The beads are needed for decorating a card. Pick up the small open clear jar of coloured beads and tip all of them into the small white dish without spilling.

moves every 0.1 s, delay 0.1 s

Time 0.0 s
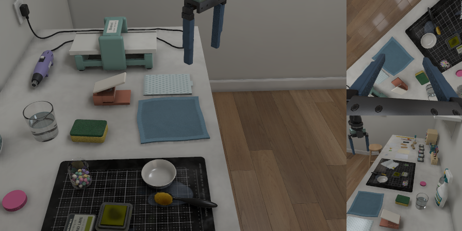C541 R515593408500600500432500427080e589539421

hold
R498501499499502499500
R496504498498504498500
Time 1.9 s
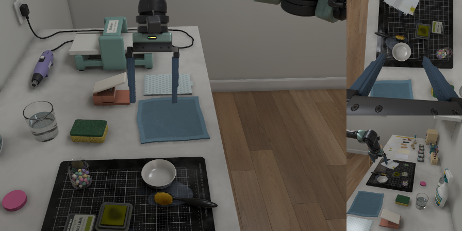C541 R488616395498588452400500504080e563559411

R481514493490516501500
R481514493491516502500
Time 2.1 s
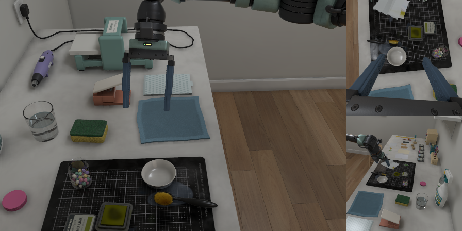C541 R484619393491584446401500516080e563563411

R481514493491517503500
R481514494491517504500
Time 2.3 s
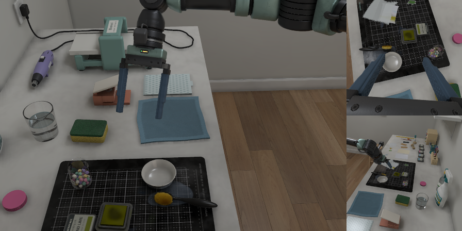C541 R479622391483580442404500528080e563567410

R481514495492516504500e509515503
R481514494492516504500
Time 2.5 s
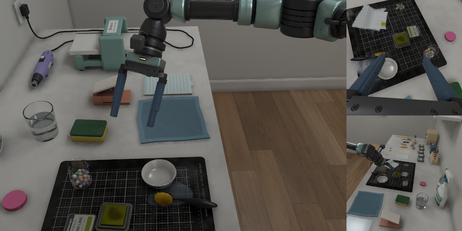C541 R475625390473575439409500541080e565572411

R481514494492516505500
R481513495492516506500
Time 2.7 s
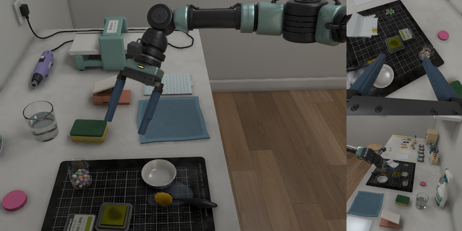C541 R471629389463570439414500552080e567575411

R482513496493516506500
R482514497493516507500
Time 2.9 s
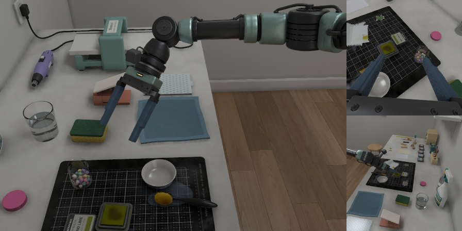C541 R467631388453565440421500562080e569580412

R482514496493516507500
R482513497494517507500
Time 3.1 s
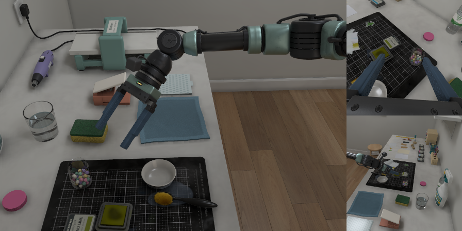C541 R463635387442559443430500571080e572585411

R482514497494517507500
R483514498495516508500e509520493
